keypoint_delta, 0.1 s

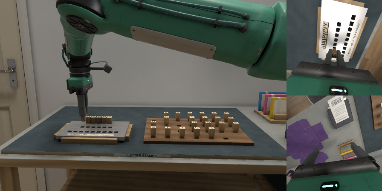R 619 74 780, 0 100 0, -95 0 30, 110. L -206 228 784, 2 100 1, -7 1 -100, 16. Base. Camera 320, 0 22 98, 100 1 0

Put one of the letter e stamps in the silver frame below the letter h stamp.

R500500500500500500500500500 L495514500499499515497500483 B500500500
